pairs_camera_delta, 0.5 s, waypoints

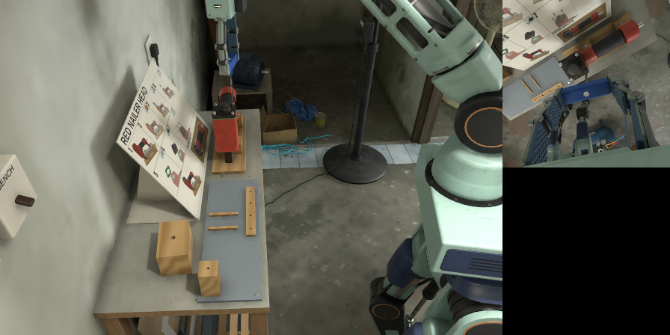R -57 -277 1056, 5 77 64, 25 -63 74, 75. Base. Camera 783, -4 -77 -64

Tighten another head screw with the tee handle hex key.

position x=+0 y=+3 z=+7 rotation rx=+3.6 ry=+52.0 rz=+43.2 grip=-10 | base forward=+0 left=+0 turn_left=+0.0
